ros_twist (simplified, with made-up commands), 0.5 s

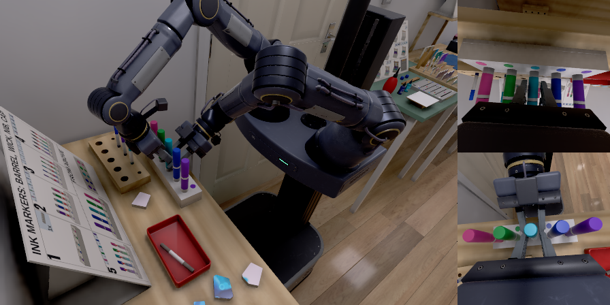R 480 -126 102, -55 3 -84, 7 100 0, 28. L 468 -126 67, 82 -4 -57, 5 100 1, 28. Base. Camera 760 401 631, -54 -54 -65, -77 62 12

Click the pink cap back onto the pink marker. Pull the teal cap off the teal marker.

right_twist: {linear: {x: 0.000, y: 0.000, z: -0.001}, angular: {x: 0.00, y: 0.00, z: 0.02}}
right_gripper: {position: 0.000}
left_twist: {linear: {x: 0.003, y: -0.001, z: -0.002}, angular: {x: 0.00, y: -0.02, z: 0.00}}
left_gripper: {position: 0.000}
cmd_vel: {linear: {x: 0.000, y: 0.000}, angular: {z: 0.000}}
